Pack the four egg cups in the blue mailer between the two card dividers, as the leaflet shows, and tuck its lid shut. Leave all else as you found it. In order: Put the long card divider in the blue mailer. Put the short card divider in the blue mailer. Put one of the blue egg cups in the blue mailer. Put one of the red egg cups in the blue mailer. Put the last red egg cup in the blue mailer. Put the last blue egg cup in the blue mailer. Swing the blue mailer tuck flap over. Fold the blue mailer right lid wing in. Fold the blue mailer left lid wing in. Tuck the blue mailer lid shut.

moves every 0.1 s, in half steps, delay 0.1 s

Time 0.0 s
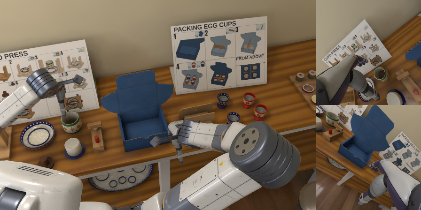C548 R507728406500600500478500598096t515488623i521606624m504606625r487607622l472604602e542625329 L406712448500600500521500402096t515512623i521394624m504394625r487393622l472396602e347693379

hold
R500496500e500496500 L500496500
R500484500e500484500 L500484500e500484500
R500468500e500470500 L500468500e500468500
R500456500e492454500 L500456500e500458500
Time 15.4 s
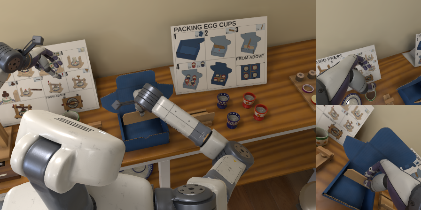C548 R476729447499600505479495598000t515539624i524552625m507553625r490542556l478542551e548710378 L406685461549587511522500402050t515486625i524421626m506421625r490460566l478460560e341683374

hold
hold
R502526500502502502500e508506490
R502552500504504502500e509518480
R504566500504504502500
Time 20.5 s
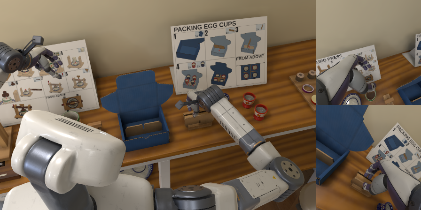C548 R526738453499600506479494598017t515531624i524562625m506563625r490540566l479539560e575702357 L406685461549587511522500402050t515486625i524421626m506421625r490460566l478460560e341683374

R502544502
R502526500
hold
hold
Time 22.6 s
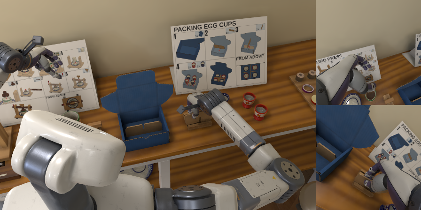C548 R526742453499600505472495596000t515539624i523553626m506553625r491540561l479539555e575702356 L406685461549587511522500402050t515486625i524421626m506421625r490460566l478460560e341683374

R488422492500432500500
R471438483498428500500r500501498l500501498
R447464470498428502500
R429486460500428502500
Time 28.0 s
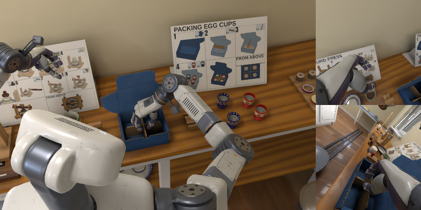C548 R479741440491599496402490483016t515531624i523562626m506563626r490540565l479539558e548706381 L406685461549587511522500402050t515486625i524421626m506421625r490460566l478460560e341683374

R559460524508546498500l500500501
R579488532510564498500
R589498537512570496500r500500501
R589500539512570496500
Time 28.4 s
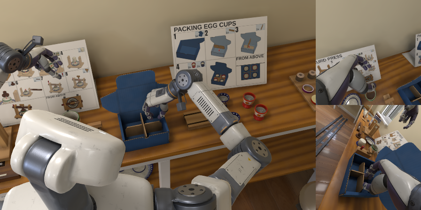C548 R492733445493600504402492517016t515531624i523562626m506563626r490540566l479539559e558703376 L406685461549587511522500402050t515486625i524421626m506421625r490460566l478460560e341683374

R589500539512570496500e558484450
R587500539514570496500
R587500539514570494500
R587500539512570494500
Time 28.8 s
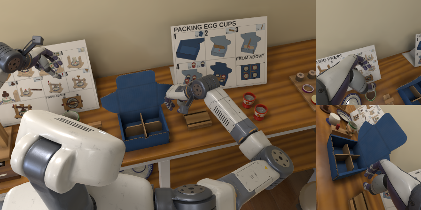C548 R511733454502599515423492563016t515531624i523562626m506563626r490540566l479539559e570700365 L406685461549587511522500402050t515486625i524421626m506421625r490460566l478460560e341683374

R587500541512570496500
R587502541514570496500
R587502541514570494500
R587502541512570494500
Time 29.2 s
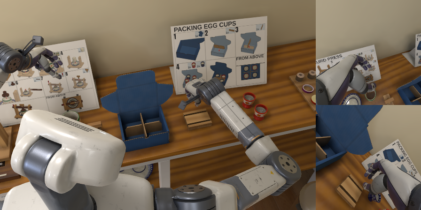C548 R530733463514597520462487592016t515531624i523562626m506563626r490540566l479539559e574700361 L406685461549587511522500402050t515486625i524421626m506421625r490460566l478460560e341683374

R587500543512570494500
R585504543512572494500
R581508542512572494500
R569520534510556494500
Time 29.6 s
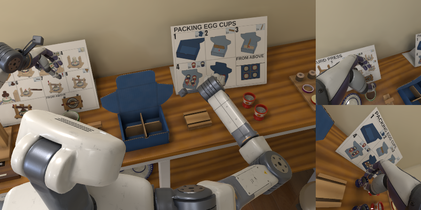C548 R549733471526595518511479597016t515531624i523562626m506563626r490540566l479539559e569703364 L406685461549587511522500402050t515486625i524421626m506421625r490460566l478460560e341683374

R553536524506530496500
R532538515
R514522506500502498500
hold
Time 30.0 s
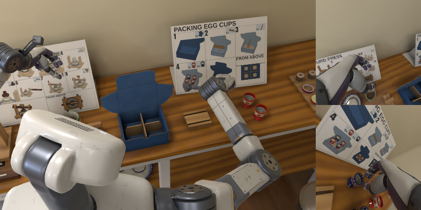C548 R559738476531594515530475592016t515531624i523562626m506563626r490540566l479539559e564706367 L406685461549587511522500402050t515486625i524421626m506421625r490460566l478460560e341683374

hold
hold
R500500500
hold
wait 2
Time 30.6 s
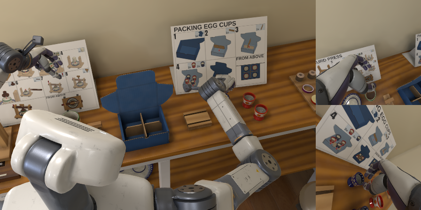C548 R559739476532594515530475592016t515531624i523562626m506563626r490540566l479539559e564707367 L406685461549587511522500402050t515486625i524421626m506421625r490460566l478460560e341683374

R500524500t500499500i500501500m500501500
R500546500
R500554500
R500542502
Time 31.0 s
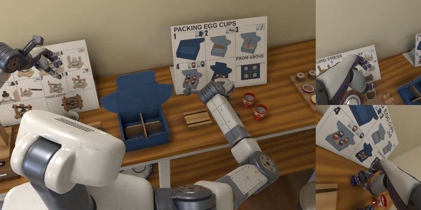C548 R559745476532594515530475592018t515531624i523563626m506563626r490540566l479539559e563708367 L406685461549587511522500402050t515486625i524421626m506421625r490460566l478460560e341683374

R500526500
hold
hold
hold
R500500500t500505500i500493500m500495500
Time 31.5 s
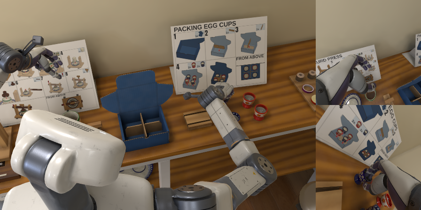C548 R559750476532594515529475592018t515531624i523563626m506564626r490540566l479539559e562710366 L406685461549587511522500402050t515486625i524421626m506421625r490460566l478460560e341683374

hold
Rt500505500i500493499m500494500
Rt500505500i500493499m500494500
Ri500494500m500494500
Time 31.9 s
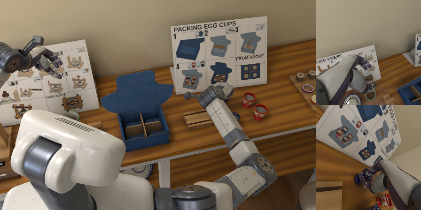C548 R559750476532594515530475592006t515535624i524556626m506558626r490540566l479539559e562710366 L406685461549587511522500402050t515486625i524421626m506421625r490460566l478460560e341683374

Rt500505500m500494500
R500488500t501506498i499497498m500497498r500500499
R500466500500498500500t502517493i498493496m500493495r500500497l500501498
R500436500500486500500t504527487i497489494m499489492l501500497e530470497
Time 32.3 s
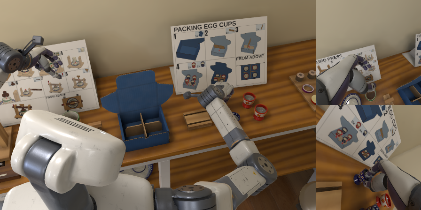C548 R559748476532594515529475592001t515537625i523552626m506555626r490540566l479539559e562710366 L406685461549587511522500402050t515486625i524421626m506421625r490460566l478460560e341683374

R500410498500470500500t503524489i497490495r500500497l501501497
R484406488500454500500t503524489i497488495m498487493r500500497l501501498
R455416475500442500500t503524489i497487494m499487493r500500497l500500498
R423446460500438500500r500500497l500500498
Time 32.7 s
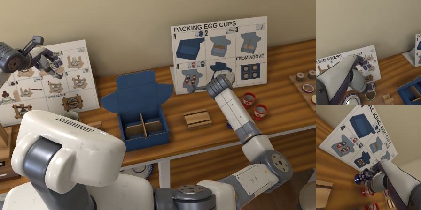C548 R556731475528593523506475597000t515540624i522553625m505554625r491540562l479540556e570703364 L406685461549587511522500402050t515486625i524421626m506421625r490460566l478460560e341683374

R398474451500440502500r500500497l500500498
R386496445498442502500
R382502446498442502500r499501498l500501498
R382504448500442502500
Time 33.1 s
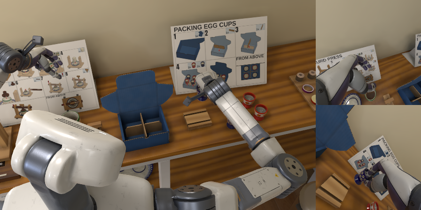C548 R535725465516593532465475590000t514540623i521553625m507554625r491540559l479540553e577698358 L406685461549587511522500402050t515486625i524421626m506421625r490460566l478460560e341683374

R382504450500444502500e500494504
R379504456498444500500r500501498l500501499
R377502466498442500500
R373502472500442502500
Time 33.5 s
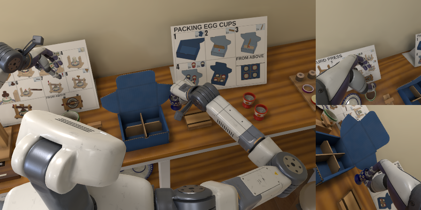C548 R509726456502594535432476569000t514540623i521553625m507554625r490541557l478541552e577698358 L406685461549587511522500402050t515486625i524421626m506421625r490460566l478460560e341683374

R373502478500442502500r500502499
R377504482498446502500
R383504486498452502500
R400506489500466502500
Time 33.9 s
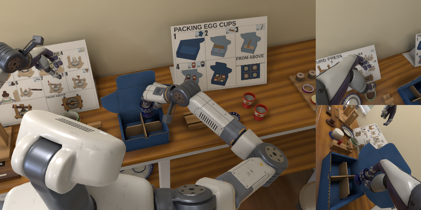C548 R483726451488594533410476537000t514540623i521553625m507554625r490543556l478542551e568700368 L406685461549587511522500402050t515486625i524421626m506421625r490460566l478460560e341683374

R422510494500484500500
R452510497
R478504499
hold
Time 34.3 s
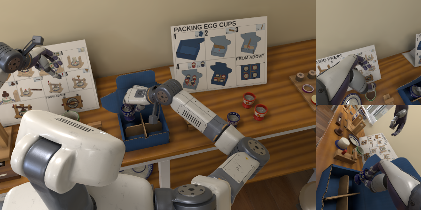C548 R468728450484594531407476526000t514540623i521553625m507554625r490543556l478542551e558703376 L406685461549587510522500402050t515486625i524421626m506421625r490460566l478460560e341683374

hold
hold
R500500500
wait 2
R498526504
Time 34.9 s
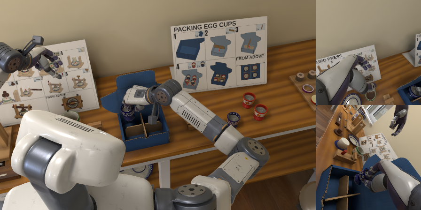C548 R468728450484594531407476527000t514540623i521553625m507554625r490543556l478542551e557704376 L406685461549587511522500402050t515486625i524421626m506421625r490460566l478460560e341683374

R494552510
R494566510
R496564506
R500552500
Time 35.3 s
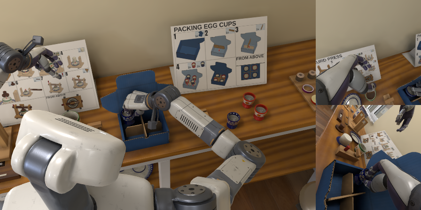C548 R467739452484594531407476527000t514540623i521553625m507554625r490543556l478542551e555707375 L406685461549587510522500402050t515486625i524421626m506421625r490460566l478460560e341683374

R500540498
R500532500
R500530500
R500516500
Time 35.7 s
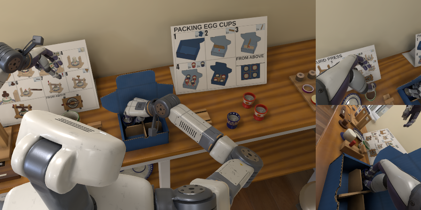C548 R467747452484594531407476527000t514540623i521553625m507554625r490543556l478542551e554711373 L406685461549587511522500402050t515486625i524421626m506421625r490460566l478460560e341683374

R500506500
hold
hold
Rt502518492i499490495m498490495
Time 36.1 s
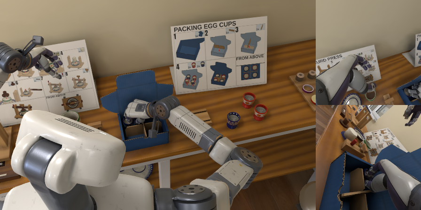C548 R467749452484594531407475527000t514540623i521553625m507554625r490543556l478542551e553711373 L406685461549587511522500402050t515486625i524421626m506421625r490460566l478460560e341683374

Rt501506498i500497499m499497499
Rt500499500i500501500m501501500
Rt500497500i500503500m501503500
Rt500496500i500505500m501505500
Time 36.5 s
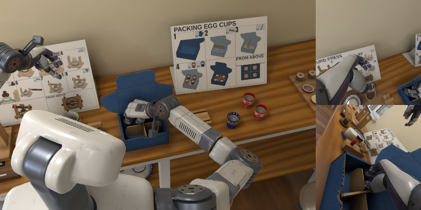C548 R467749452484594531407475527002t514538624i522554625m507555625r490543556l478542551e553712373 L406685461549587511522500402050t515486625i524421626m506421625r490460566l478460560e341683374

Ri499504500
Rm500502500
Rt501499500i501502500m499501500r500499502l500500502
R500496500m499501500r500498506l501498505
R502482496i502502500r500498504l500499503
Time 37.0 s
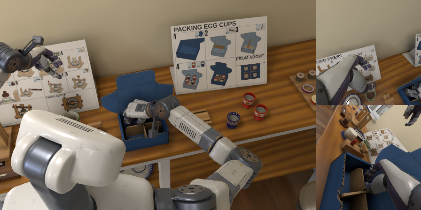C548 R467749452484594531407475527010t514534624i521558625m507559625r490543556l478542551e553711373 L406685461549587511522500402050t515486625i524421626m506421625r490460566l478460560e341683374

R504460492r500497504l500498505
R508434492i501501500r500498504l500499504e520470507
R516420496500504500500l501499503
R550434506500520500500l501500502
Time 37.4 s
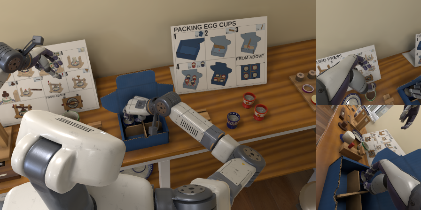C548 R468741451484594531407475527011t515534624i523560625m506560625r490539563l478539558e556708374 L406685461549587510522500402050t515486625i524421626m506421625r490460566l478460560e341683374

R587462517500536500500r500501502
R613486523500546500500
R619498524500548500500
R621502526500550500500
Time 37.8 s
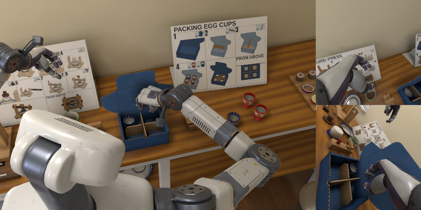C548 R484731453492594534415475547012t515534624i523561625m506560625r490540565l479539560e565703369 L406685461549587511522500402050t515486625i524421626m506421625r490460566l478460560e341683374

R619502528500550500500
R621502528500550500500
R619502526500548500500
R621502528500550498500
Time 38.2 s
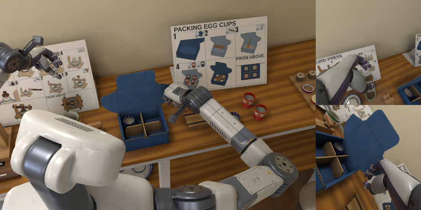C548 R510732459504594535437475574012t515534624i523561625m506560625r490540566l479539560e573702360 L406685461549587511522500402050t515486625i524421626m506421625r490460566l478460560e341683374

R619502528500548498500
R619504528500548498500
R619502528500550498500
R621502528500550498500
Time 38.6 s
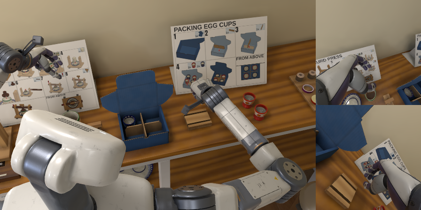C548 R536732465516594531467475591012t515534624i523561625m506560625r490540566l479539560e576701355 L406685461549587511522500402050t515486625i524421626m506421625r490460566l478460560e341683374

R621502528500550500500e498496508
R621502528500548500500
R619504530500548498500
R613508529500548498500
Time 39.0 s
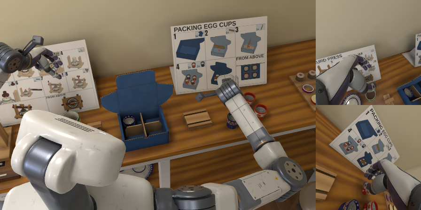C548 R563732470525594523502475597012t515534624i523561625m506560625r490540566l479539560e576700357 L406685461549587511522500402050t515486625i524421626m506421625r490460566l478460560e341683374

R603514527500544498500
R577528520500528498500
R544536511
R518528503
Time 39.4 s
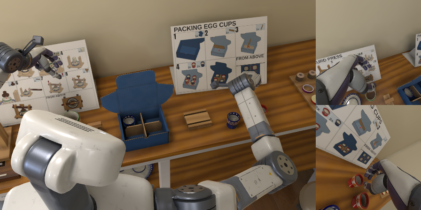C548 R584736475531594515530476592012t515534624i523561625m506560625r490540566l479539560e572701362 L406685461549587511522500402050t515486625i524421626m506421625r490460566l478460560e341683374

hold
hold
hold
hold
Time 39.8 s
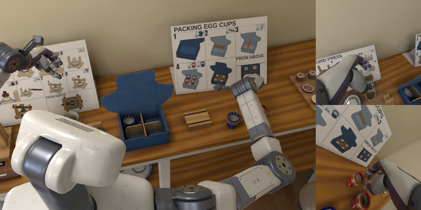C548 R587739475532594515530475592012t515534624i523561625m506560625r490540566l479539560e571702363 L406685461549587511522500402050t515486625i524421626m506421625r490460566l478460560e341683374

hold
R498522502t500496500i500503500m500503500
R496544502
R496554502
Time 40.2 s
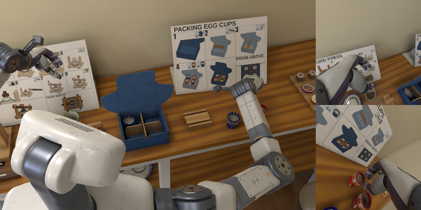C548 R586742475532594515530475592015t515532624i523562625m506562625r490540566l479539560e571703363 L406685461549587511522500402050t515486625i524421626m506421625r490460566l478460560e341683374

R500544502
R500526500
hold
hold
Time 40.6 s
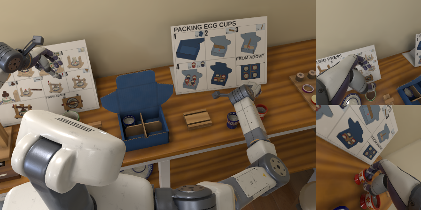C548 R586750476532594515530475592018t515530624i523564625m506563625r490540566l479539560e568706363 L406685461549587511522500402050t515486625i524421626m506421625r490460566l478460560e341683374

hold
Rt500503500i500496500m500495500
hold
Rt500503501i500496500m500495500
Rt500503501i500496500m500495500
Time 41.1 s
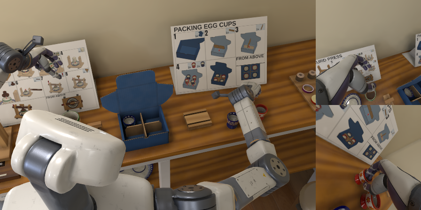C548 R586750476532594515530475592013t515532624i523561625m506560625r490540566l479539560e568706363 L406685461549587511522500402050t515486625i524421626m506421625r490460566l478460560e341683374

Rt500503500i500496500m500495500
Rt500505500i500496500m500495500
Rt500505500i500496500m500495500
Rt500505500i500496500m500499500
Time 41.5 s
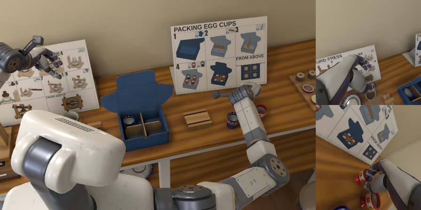C548 R586749476532594515530475592004t515536624i523556625m507554625r490540566l479539560e568706363 L406685461549587511522500402050t515486625i524421626m506421625r490460566l478460560e341683374

Rt500499499i500495500
Rt501511496i499496498m499494497r500500499l500500499
Rt502521492i498492496m499489494r500500497l500500497
Rt503522491
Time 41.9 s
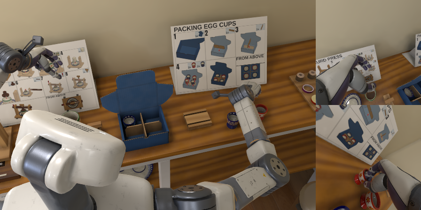C548 R586749476532594515530475592001t515537624i524553626m507553626r490540566l479539560e568706363 L406685461549587511522500402050t515486625i524421626m506421625r490460566l478460560e341683374

R500496500t503520493r500500497l501500497
R500474500500498500500i498492497m498490495r500500497l501501498
R500446500500492500500t502519493i498491496l501501498
R500416498500478500500t502520492r500500497l500500498e538458485
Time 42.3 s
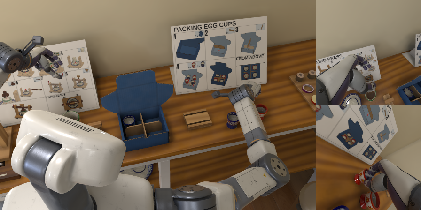C548 R586748476532594515529476592000t515539624i523554625m507552625r490540562l479540556e569705363 L406685461549587510522500402050t515486625i524421626m506421625r490460566l478460560e341683374

R492400494500462500500i498490496m499489494l500500498
R460410485500448500500t503522490i498489495m499487493r500501497l500500498
R421436474500440502500t503525488i498488494m498486492l500501498
R391468467500440502500t502526488l500501498
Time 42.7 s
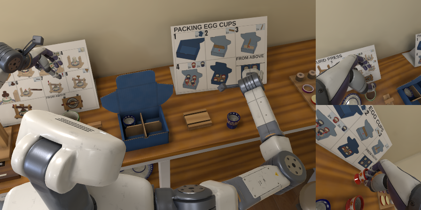C548 R582730475528593522505475597000t516540624i523553625m509552625r491540558l479540553e577696358 L406685461549587511522500402050t515486625i524421626m506421625r490460566l478460560e341683374

R377490464500442500500i497489495r499501499
R371502464500444500500t504527488l500501499
R371504462500444502500
R371504462498446502500i498487495r500501499
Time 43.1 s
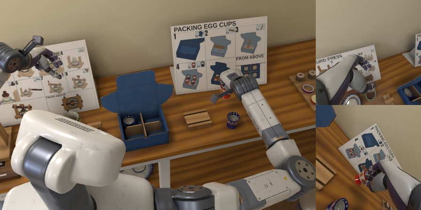C548 R557725468517593532465475590000t515539624i523554625m503552625r490541557l478541551e582694353 L406685461549587510522500402050t515486625i524421626m506421625r490460566l478460560e341683374

R369502462498444502500
R367502466500444502500
R369502468500446502500t501528487i497487494r500501500e479512529
R369502470500446502500
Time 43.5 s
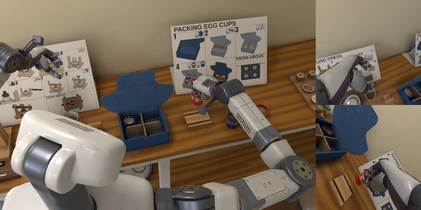C548 R530726460503594535433476570000t516538624i524554625m502552625r490542556l478542551e580695354 L406685461549587511522500402050t515486625i524421626m506421625r490460566l478460560e341683374

R371502474500446500500
R375504480498448500500
R383504486498456502500
R404510491500474502500m502486492
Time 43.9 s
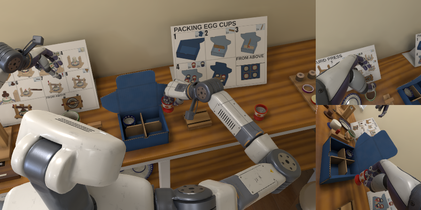C548 R506726455491594534413476544000t515538624i524554625m502552625r490543556l478542551e572699363 L406685461549587511522500402050t515486625i524421626m506421625r490460566l478460560e341683374

R430512498500490500500
R462506499t500527488
Rm497489494
hold
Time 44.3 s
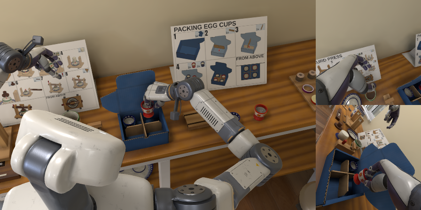C548 R487728454486594531407476529000t515539624i524552625m509551625r490543556l478542551e564703370 L406685461549587511522500402050t515486625i524421626m506421625r490460566l478460560e341683374

hold
R500500500t502526488m498487493
hold
hold
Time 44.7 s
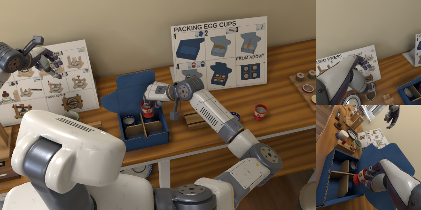C548 R487728454485594532407476529000t514539624i524552625m508552626r490543556l478542551e564703370 L406685461549587511522500402050t515486625i524421626m506421625r490460566l478460560e341683374

hold
R500526506500510502500
R498550512500516502500
R498566510500514500500
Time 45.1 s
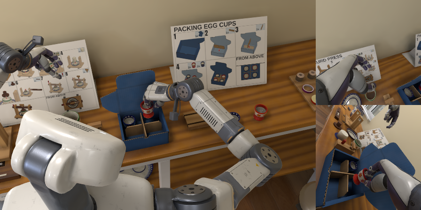C548 R487730455486594532408475531000t514539624i524552624m509552626r490543556l478542551e564704369 L406685461549587511522500402050t515486625i524421626m506421625r490460566l478460560e341683374

R498562508500508500500
R500554502t503526488m496487492
R502538500
R502532500
